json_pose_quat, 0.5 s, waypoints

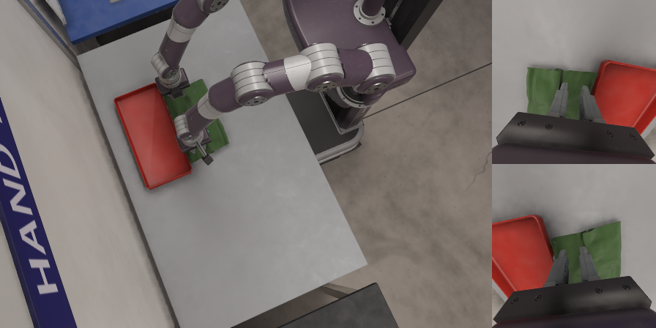R 533 -96 55, 1 0 -100, -100 1 -1, 24. L 538 101 55, -1 0 -100, 100 0 -1, 25. Base. Camera 524 512 1462, -7 -21 -98, -92 39 -1
{"right": {"position": [0.533, -0.096, 0.055], "rotation": [0.003, -0.704, 0.710, -0.002], "gripper": 0.024}, "left": {"position": [0.538, 0.101, 0.055], "rotation": [0.003, -0.709, -0.705, 0.005], "gripper": 0.025}, "base": [0.000, 0.000, 0.000]}

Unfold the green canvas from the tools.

{"right": {"position": [0.551, -0.108, 0.021], "gripper": 0.021}, "left": {"position": [0.552, 0.104, 0.021], "gripper": 0.022}}
